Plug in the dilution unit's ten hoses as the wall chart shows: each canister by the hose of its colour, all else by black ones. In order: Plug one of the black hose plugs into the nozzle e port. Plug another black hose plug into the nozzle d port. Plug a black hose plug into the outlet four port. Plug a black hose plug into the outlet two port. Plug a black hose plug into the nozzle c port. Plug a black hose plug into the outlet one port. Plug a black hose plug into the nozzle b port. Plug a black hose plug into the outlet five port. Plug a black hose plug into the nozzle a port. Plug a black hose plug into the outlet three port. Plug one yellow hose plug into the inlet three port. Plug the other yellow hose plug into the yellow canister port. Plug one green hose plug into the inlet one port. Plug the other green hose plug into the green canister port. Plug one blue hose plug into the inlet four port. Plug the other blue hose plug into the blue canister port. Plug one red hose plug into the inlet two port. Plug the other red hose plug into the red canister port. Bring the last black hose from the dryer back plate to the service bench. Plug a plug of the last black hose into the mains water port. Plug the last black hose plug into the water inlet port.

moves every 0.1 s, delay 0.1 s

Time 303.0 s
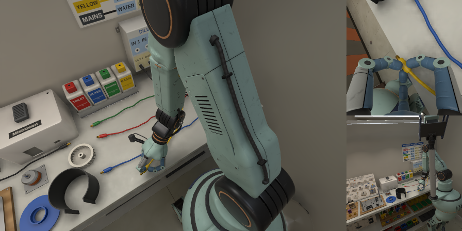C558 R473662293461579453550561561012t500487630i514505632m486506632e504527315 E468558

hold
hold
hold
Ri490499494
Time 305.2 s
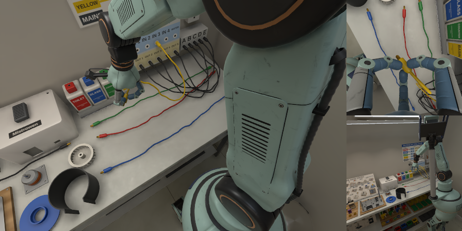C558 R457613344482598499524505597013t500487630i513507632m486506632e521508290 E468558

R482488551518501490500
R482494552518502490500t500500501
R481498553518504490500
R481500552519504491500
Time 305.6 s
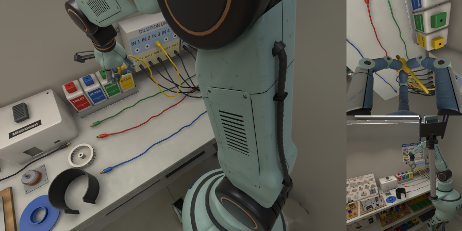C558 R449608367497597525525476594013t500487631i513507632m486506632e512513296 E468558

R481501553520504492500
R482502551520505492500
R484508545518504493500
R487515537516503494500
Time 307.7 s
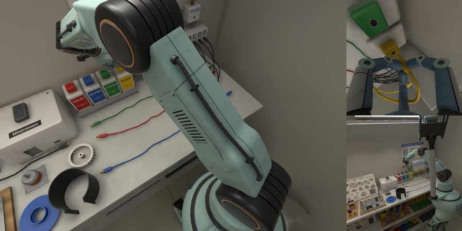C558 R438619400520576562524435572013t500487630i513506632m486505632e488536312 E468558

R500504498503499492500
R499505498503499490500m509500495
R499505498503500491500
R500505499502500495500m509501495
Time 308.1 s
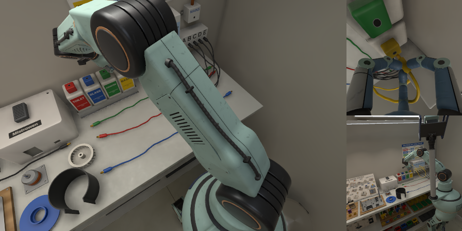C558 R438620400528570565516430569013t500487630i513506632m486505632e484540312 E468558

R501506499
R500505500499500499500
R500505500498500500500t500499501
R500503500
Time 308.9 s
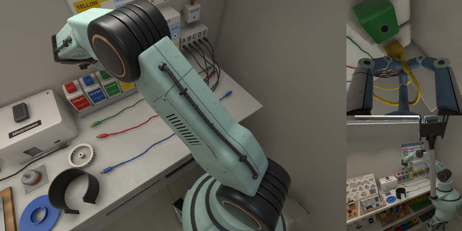C558 R438623400530570565514429569013t500486631i513507632m486506631e483541313 E468558

Rt500502499
hold
hold
R500502500499500500500t500504498i486493490m514495491
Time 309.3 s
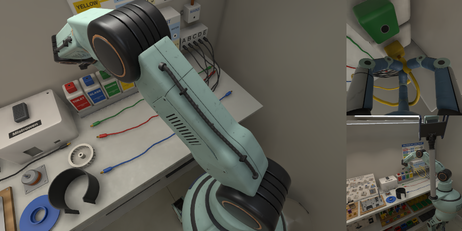C558 R438623399530570565514429569012t500488629i513507632m486505632e483541313 E468558

R500504500498500501500t500505497i485493489m515495490
R500506500
R500506501i485492489
R500507501t500502499m516495489
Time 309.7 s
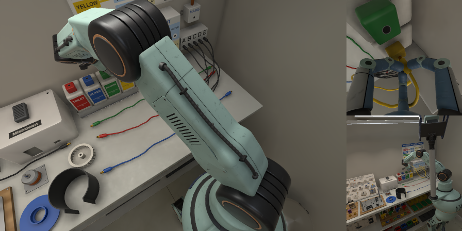C558 R438624399529571564515431571011t500490627i512508632m485504632e483541313 E468558

R500506501t500501501i486491489m517496489
hold
Ri486490488
R500504501
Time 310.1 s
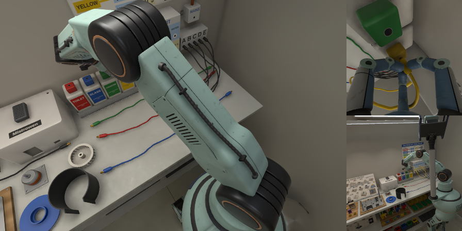C558 R438624399529571564515431571011t500491627i512508632m485504632e483542313 E468558

Rm517497488
Rm518497488
Ri486491489m516496489
Rt500500501i493495495m509498495
Rt500499500i499500500m500500501
Rt500497500i502501500m498501500
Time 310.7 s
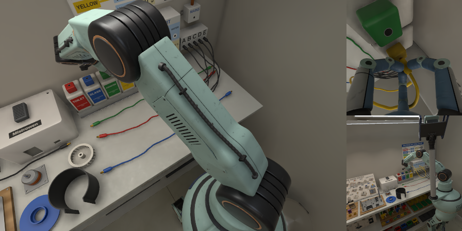C558 R438625399529571564515431571011t500491627i512508632m485504632e483542313 E468558

Rt500496500i503502500m497502500
hold
hold
hold
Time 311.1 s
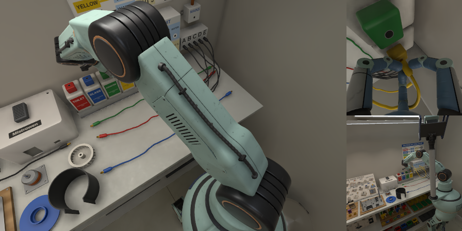C558 R438625399529571564515431571017t500487627i515509632m482506632e483542313 E468558

hold
R500498500496502502500t500498502i501500500m501501500
R500496501491504505500
R501494502488505508500t500496503m501502500
R501494501487505509500
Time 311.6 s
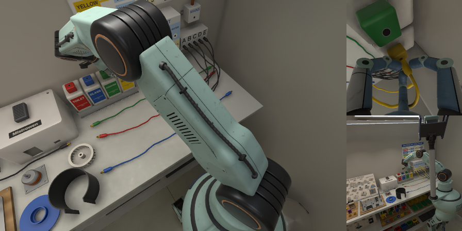C558 R439625400528576558519436575019t500485628i516510632m482507632e484542314 E468558

R501494501487505508500t500498502
R500494502487505508500m500502501
R500494502487505509500t500499501
R501494502487505509500t500499501m500502501
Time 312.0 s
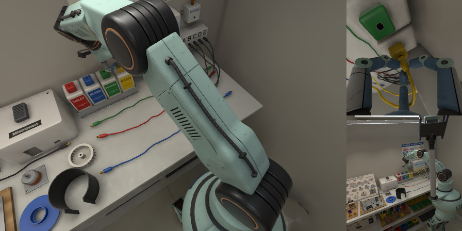C558 R439622400522589540532455583021t500482631i516510632m483508632e487542318 E468558

R502494502487505508500
R501494502487506509500t500499501m500502500
R501494502487505509500t500499501i501500501
R501495502487505508500m500501500
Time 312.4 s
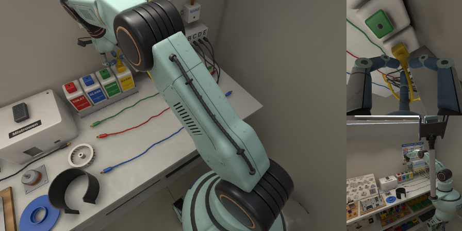C558 R439620400512597521544476587022t500482632i516510632m483510633e490546324 E468558

R501496502490504506500
Rm500499500
hold
hold
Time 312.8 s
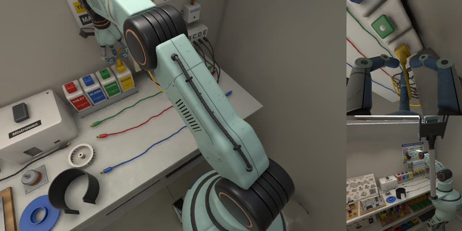C558 R439618400504600507550492587023t500481632i517510633m483511633e491550328 E468558

hold
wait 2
Rt500505500i495497500m504497500
hold
Rm504497500
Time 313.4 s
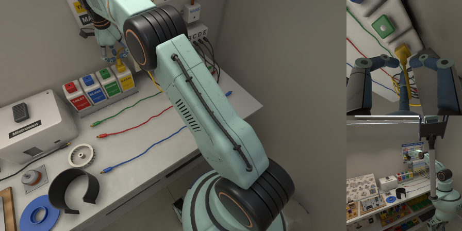C558 R439618400504600507550492587021t500482633i516509633m484509633e491550329 E468558

Rt500504500i495497500m505498500
Rt500504500i495497500m505498500
Rt500504500i495497500m505498500
Rt500504500i495497500m505497500
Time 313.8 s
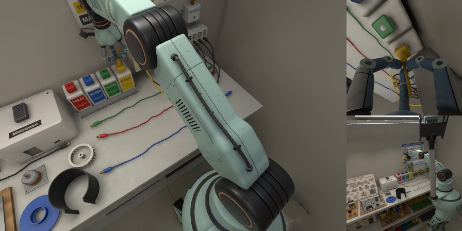C558 R439618400504600507550492587009t500488633i510506633m489506633e491550329 E468558

Rt500505500i495497499m505497499
Rt500505500i494497499m506497499
Rt500505500i498500499m502500499
Rt500501499i496499498m503499498
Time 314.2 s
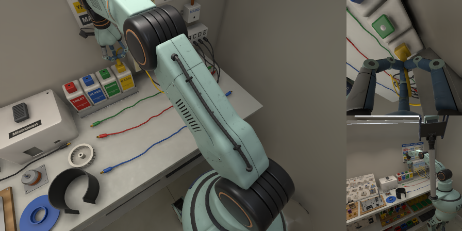C558 R439618400504600507550492587003t500492633i508504635m491505634e491550329 E468558

Rt500505496i492496494m508496494
Rt500507494i487493490m512493491
Rt500509493i485492488m514492489
R500502499i486492489
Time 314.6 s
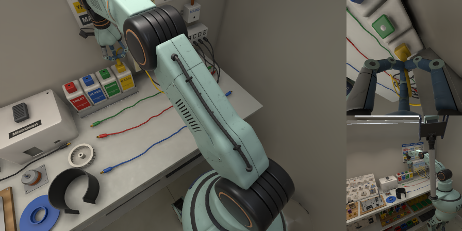C558 R439618400504600507550492587002t500493633i508504634m491505634e491550329 E468558

R500504499t500509494
R500506500
R500509501
R500511501
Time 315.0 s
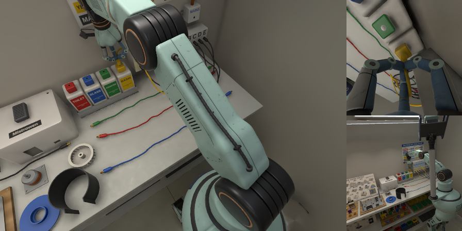C558 R439619400504600507549492587001t500493632i508504633m491505633e491550329 E468558

R499513500
R499514500499500500500
R500516500m513492491
R500516501
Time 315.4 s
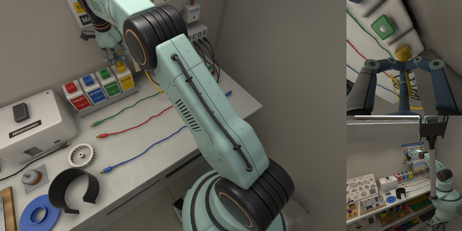C558 R438621400503600507550492587001t500493632i508504633m491505632e491550329 E468558

R500517500
R500517500i486492492
R500517500
Rm513492493
hold
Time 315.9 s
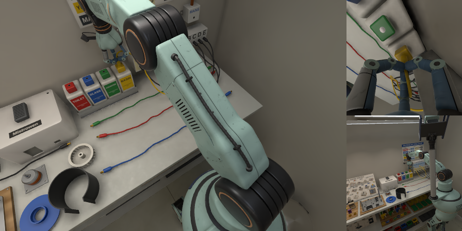C558 R438622400502600508550492586001t500494630i508505631m492505631e491550329 E468558

hold
R500508500t500506498i488493494m511493494
R500499500t500497500i497498498m503498498
R500497500t500488501i507504500m493504500
R500498500t500485501i511506500m490506500
R500496500t500487502i512507501m489507501
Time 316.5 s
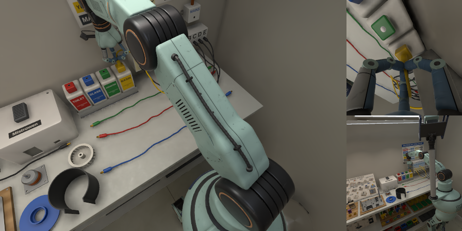C558 R439620399503600506550493587005t500490631i509505632m490505631e491550328 E468558

R500495500t500494501i508505501m493504501
R499494499i503502500m497502501
R498493496m499501501
R494488487i499500500
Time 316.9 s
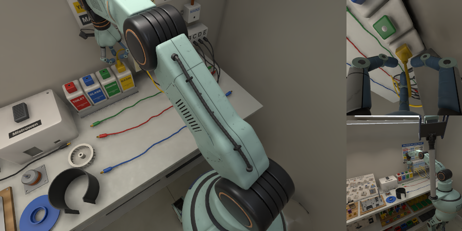C558 R438618399503600506550493587029t500478633i520511633m481511632e491550328 E468558

R492482477m501500500
R495478465498502502500
R499476455496504504500m501499500
R508478449495506505500
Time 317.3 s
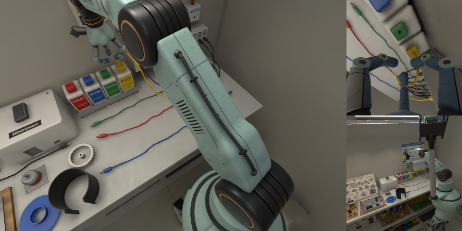C558 R436611389502600505551494586028t500478633i519511633m481511633e493540322 E468558

R515481445494507506500
R519482443493507507500
R520483443492507507500
R521484443492508507500
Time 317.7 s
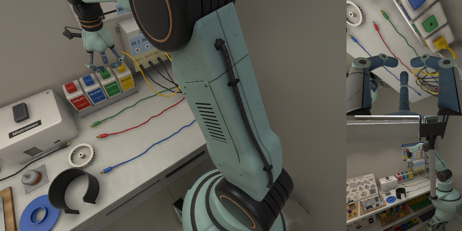C558 R441602366493600498559505581028t500478633i519511633m481511633e504521306 E468558

R520485443492508507500
R517490444492507507500
R513498448492507506500
R498521472492508506500
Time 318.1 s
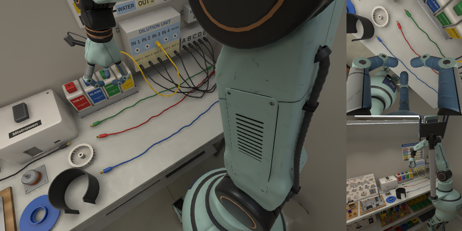C558 R449596340481598490566521572028t500478633i519511633m481511633e520508289 E468558

R481543498492508507500
R473553515492507507500
R472553520493507507500
R473552521494508508500
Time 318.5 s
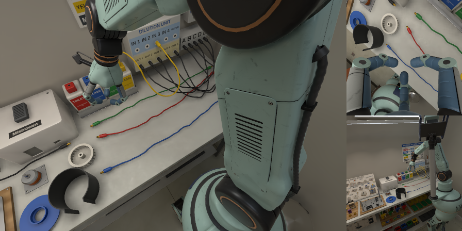C558 R443611335470594481571535561028t500478633i519511633m481511633e516510293 E468558

R473553522494508508500
R473553523494508508500
R473553522494508508500
R475551519495508508500
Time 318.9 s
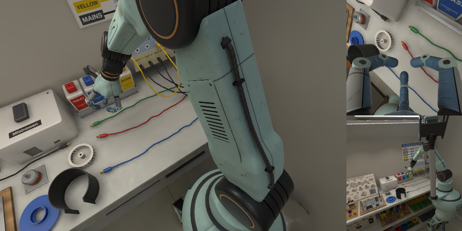C558 R431634344458588476573548549028t500478633i519511633m481511633e503524310 E468558

R478548515495507508500
R484543510496506506500
R489535505497505505500
R492527501
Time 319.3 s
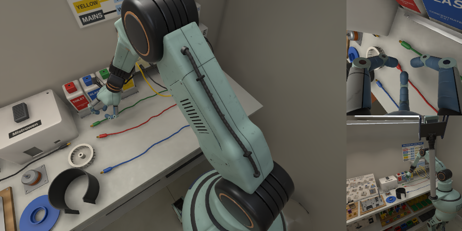C558 R421655350448581474572558537028t500478633i519511633m481511633e494540322 E468558

R495521500500501502500
R497511500
hold
hold
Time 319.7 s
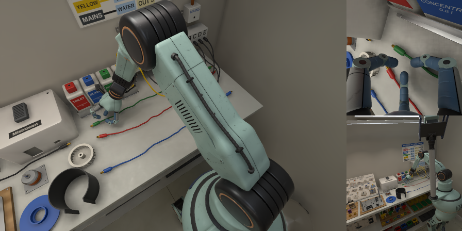C558 R419664350445579474571561534028t500478633i519511633m481511633e491547326 E468558

hold
R492502496502498501500
R483504493504496502500
R481505493504496502500
R484505494503496502500
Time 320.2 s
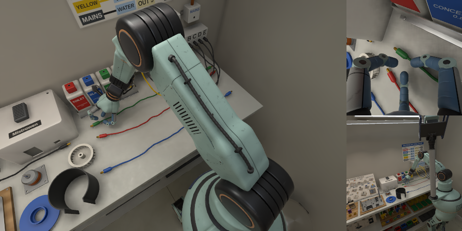C558 R415664349444579474569561538028t500478633i519511633m481511633e488548325 E468558

R488506495503497502500
R492508497
R496509498
R498508499
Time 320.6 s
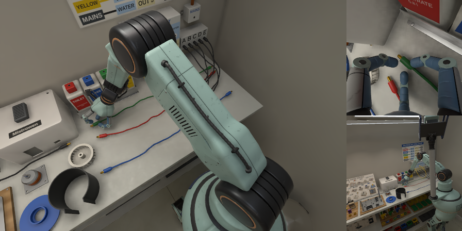C558 R409668346444579475566561544028t500478633i519511633m481511633e485552324 E468558

R499507500
R500507500
R500507500
Rm500504501
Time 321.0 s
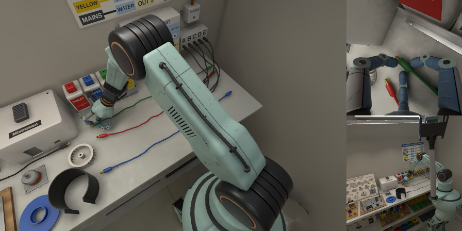C558 R409670347444579475566561544026t500478633i519511633m482507631e484553325 E468558

Rm499505502
Rm499506503
Rt500505500i495497500m503504503
Ri492495500m503503502
